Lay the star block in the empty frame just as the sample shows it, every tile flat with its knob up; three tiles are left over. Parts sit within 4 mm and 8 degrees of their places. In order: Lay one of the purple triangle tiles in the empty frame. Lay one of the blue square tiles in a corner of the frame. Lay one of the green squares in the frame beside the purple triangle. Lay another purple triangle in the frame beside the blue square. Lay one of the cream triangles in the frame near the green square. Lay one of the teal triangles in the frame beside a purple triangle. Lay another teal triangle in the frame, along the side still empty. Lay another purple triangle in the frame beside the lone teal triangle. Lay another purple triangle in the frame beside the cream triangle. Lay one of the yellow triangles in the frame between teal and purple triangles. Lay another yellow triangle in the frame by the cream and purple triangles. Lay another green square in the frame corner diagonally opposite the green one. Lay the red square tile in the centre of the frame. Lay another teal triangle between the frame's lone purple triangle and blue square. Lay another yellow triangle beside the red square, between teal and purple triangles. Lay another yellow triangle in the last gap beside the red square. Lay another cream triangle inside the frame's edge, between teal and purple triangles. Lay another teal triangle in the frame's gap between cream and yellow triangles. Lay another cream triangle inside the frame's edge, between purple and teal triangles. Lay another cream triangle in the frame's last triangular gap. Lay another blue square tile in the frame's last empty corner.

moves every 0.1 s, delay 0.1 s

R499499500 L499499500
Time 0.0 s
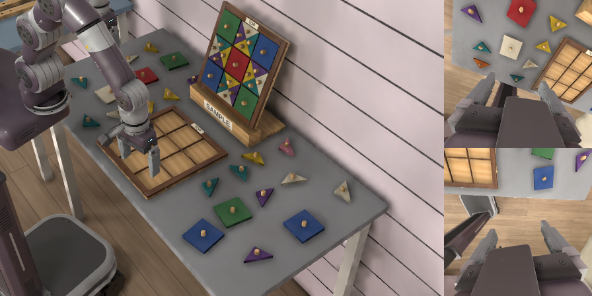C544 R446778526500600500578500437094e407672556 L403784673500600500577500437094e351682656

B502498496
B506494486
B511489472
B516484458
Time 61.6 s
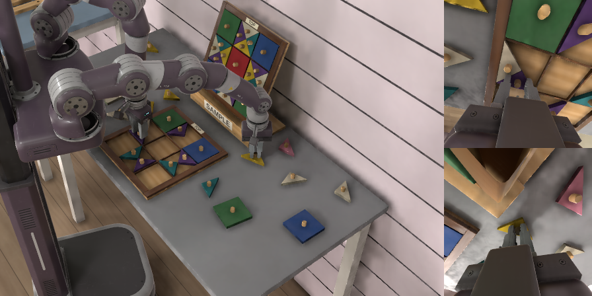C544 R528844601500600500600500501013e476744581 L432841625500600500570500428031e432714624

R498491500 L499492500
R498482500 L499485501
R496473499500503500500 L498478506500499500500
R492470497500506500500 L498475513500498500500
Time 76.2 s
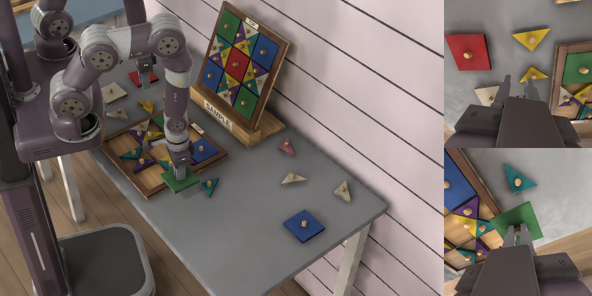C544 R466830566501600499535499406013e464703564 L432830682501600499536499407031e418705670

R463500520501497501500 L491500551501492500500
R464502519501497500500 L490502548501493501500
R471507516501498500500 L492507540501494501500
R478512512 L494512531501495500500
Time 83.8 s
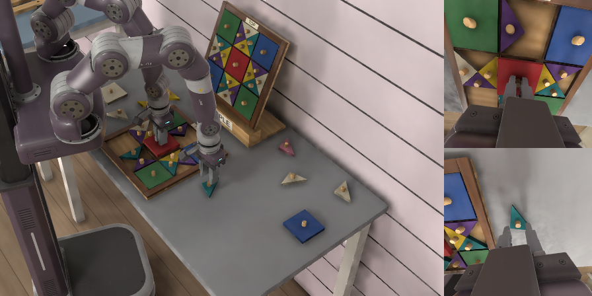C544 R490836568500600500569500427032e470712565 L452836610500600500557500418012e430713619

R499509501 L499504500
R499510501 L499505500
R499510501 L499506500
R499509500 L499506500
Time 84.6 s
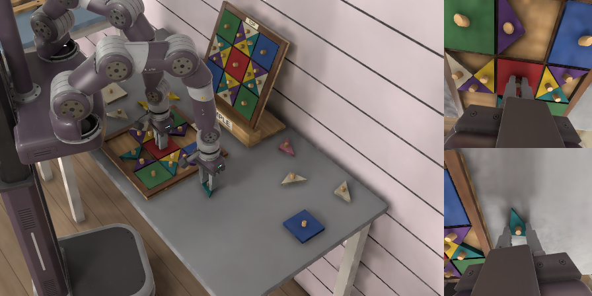C544 R490843568500600500569500427032e472718565 L452841610500600500557500418012e431717618

hold
R499499501500500500468 L499500500500500500519
hold
hold
hold
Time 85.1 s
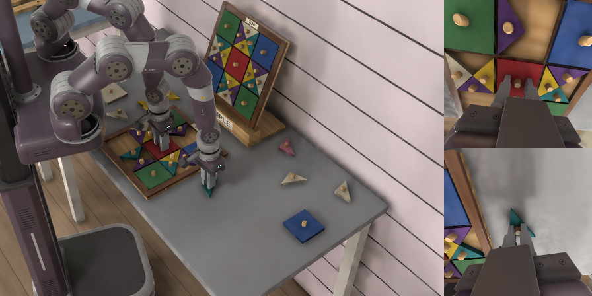C544 R490843568500600500569500427013e472718565 L452841610500600500557500418031e431717618

R499494500 L499495501
R499486500 L499488501
R498478503 L499481505
R496472509500502500500 L499475512
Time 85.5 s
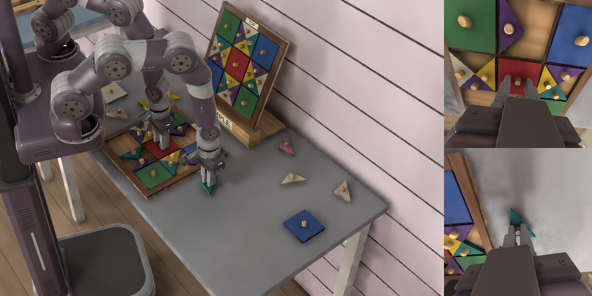C544 R490840568500600500569500427013e471716565 L452838610500600500557500418031e431715618

R493473518500506500500 L499478524500501500500
R489481529500509500500 L499486538500502500500
R487490537500511500500 L500494549500503500500
R486496540500513500500 L501498555500503500500
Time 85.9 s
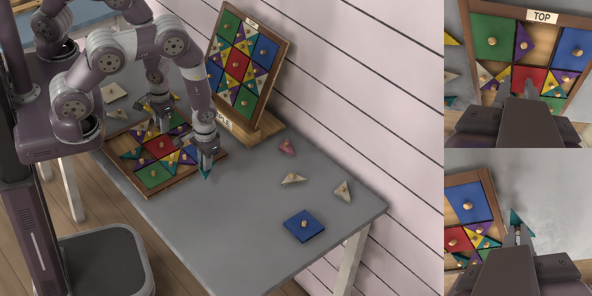C544 R487831575500600500563500422013e466707570 L452830620500600499556499417031e429707626

R485499541500513501500 L501499557501503500500
R485500541501513501500 L500500557501503500500
R485500542501513500500 L500500557501503500500
R485499541501513500500 L501500556501503500500
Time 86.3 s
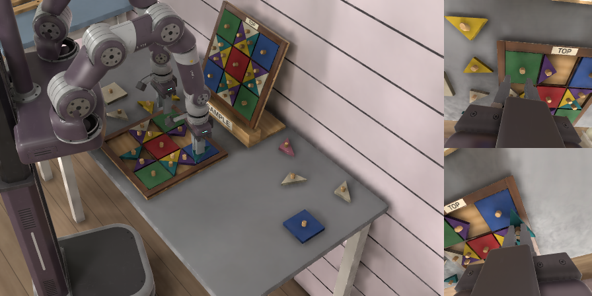C544 R481830593500600499546499411013e461706583 L453830644500600499552499415031e430706644

R485499541501513500500 L501500556501503500500
R485501541501513500500 L501500556501503500500
R486504535501512500500 L501504550502503500500
R489509529501510500500 L501510540502503500500
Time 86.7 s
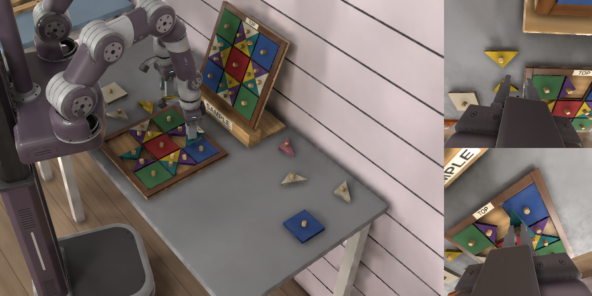C544 R474830612500600499526499403013e455708594 L453830672500600499548499412031e428708661

R493513518501506500500 L500513526
R497513508501503500500 L500512512
R498509502 L500508504
hold
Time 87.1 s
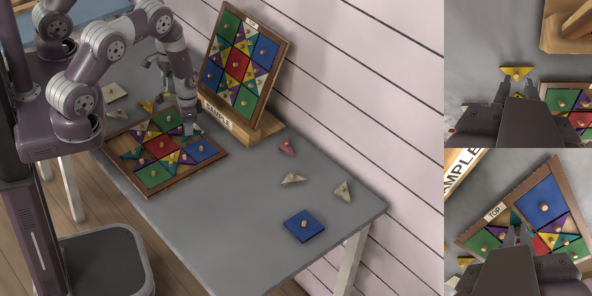C544 R472836619500600499518499402013e453713601 L453836682500600500546500411031e428713669

hold
hold
hold
hold
R501499498 L501499498
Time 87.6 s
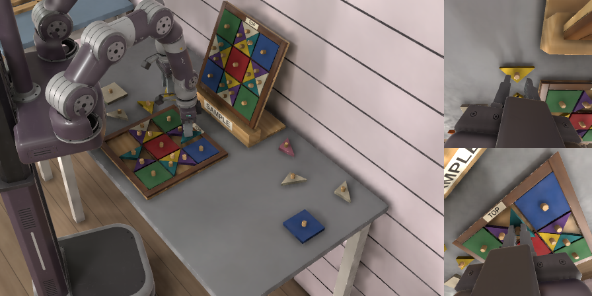C544 R472836619500600500518500402013e453714601 L453836682500600500546500411031e429714669

hold
hold
hold
R500502500500501500500 L499502501
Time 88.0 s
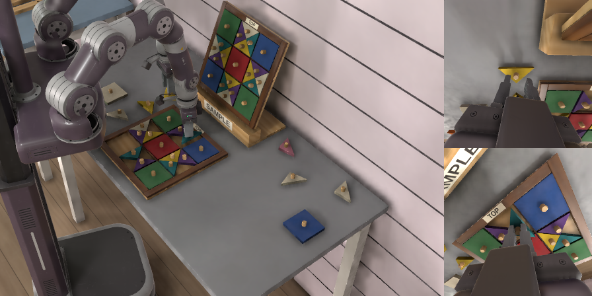C544 R472836619500600500518500402013e453714601 L453836681500600500546500411031e429714669

R500504500500502500500 L498506502
R500505499 L498509502
R499506499 L499510501
R499507499 L500509500
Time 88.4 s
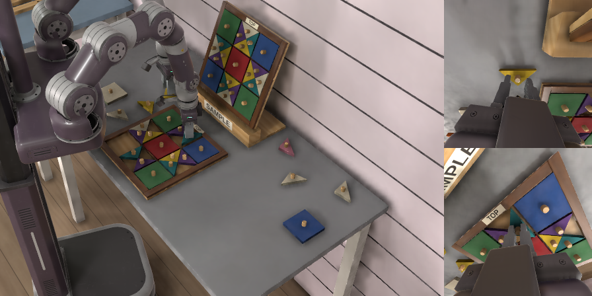C544 R472838619500600500516500401013e453715601 L453839683500600500546500411031e429716670

R499507499 L499507499
R500505499 L499505499
R500503499 L499503499
hold
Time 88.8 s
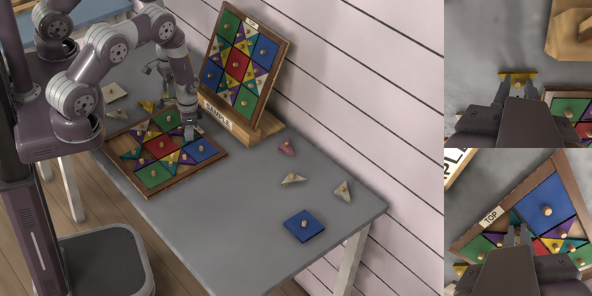C544 R472841619500600500516500401013e454718602 L453843683500600500546500411031e430720671

hold
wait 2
R499499499500500500519 L500499499500500500468
hold
hold
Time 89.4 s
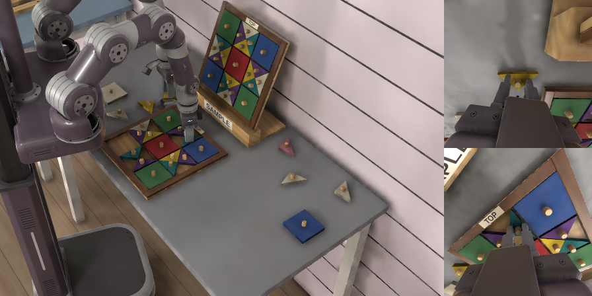C544 R472841619500600500516500401032e454718602 L453843683500600500546500411026e430720671

hold
R499498499 L499498499
R499492499 L499491499
R500484498 L499482499
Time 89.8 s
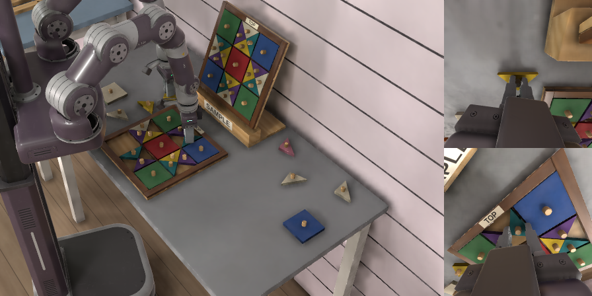C544 R472841619500600500516500401032e454718602 L453842682500600500546500411012e430720671

R501478492500501500500 L498475495
R502475483500503500500 L497472490
R505481470500504500500 L496478483
R508491458500505500500 L495487476
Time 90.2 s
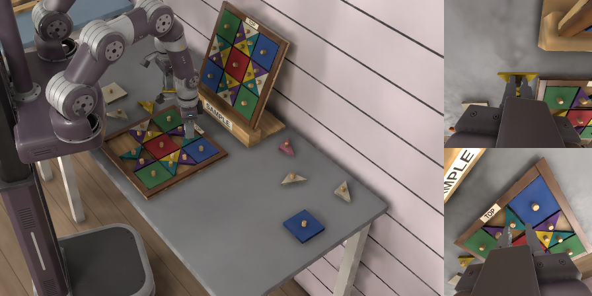C544 R473833616500600500514500401032e453710598 L453833681500600500546500411012e428711668

R510497449500507500500 L495494471
R510499446500507500500 L495498470
R509500446499507500500 L494500470
R509500445499507500500 L493499471
